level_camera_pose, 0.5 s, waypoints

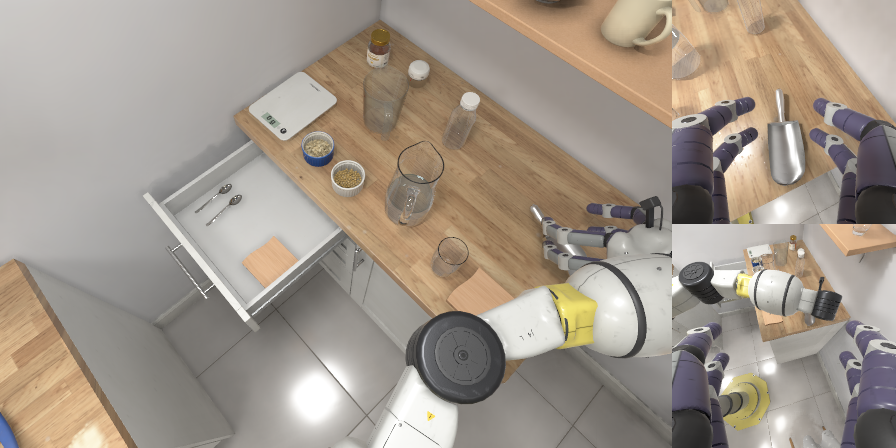R 590 463 -64, -34 67 66, 89 0 46, 202, tips 29 -117 235, 29 116 235, -29 116 235, -29 -116 235. L 551 837 382, -23 74 64, 95 3 31, 96, tips 29 60 234, 29 -61 234, -29 -61 234, -29 61 234. Camera 1842, 0 91 42, 100 0 0
R648616234466567566589500546202t500500500i500500500m500500500r500500500 L638709345477574564595503531096t500500500i500500500m500500500r500500500

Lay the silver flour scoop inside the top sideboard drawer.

R647616234466567566589500546202 L637720348478573564595502530092t500498500i500501500m500502500r500499500
